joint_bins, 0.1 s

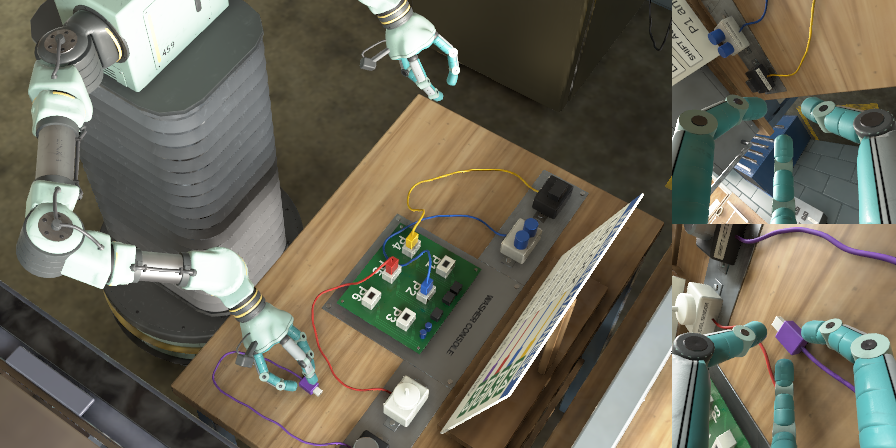R joints 94 55 -117 99 -157 51 67, 647 -364 32, 72 -6 -70, -69 6 -72, 35, tips 0 -25 147, 22 13 147, -22 13 147. L joints 129 38 -128 122 -130 68 -108, 558 187 198, 62 -1 -78, -78 -1 -62, 35, tips 0 26 147, 22 -13 147, -21 -13 147. Torso joints 369. Base. Camera 1160 -918 1701, -33 42 -84, 81 58 -2

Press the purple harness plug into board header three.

126 127 129 126 127 127 129 63 128 128 128 128 128 128 128 128 128 128 128 128 128 128 128 128 62 128 128 128 128 128 128 128 128 128 128 128 128 128
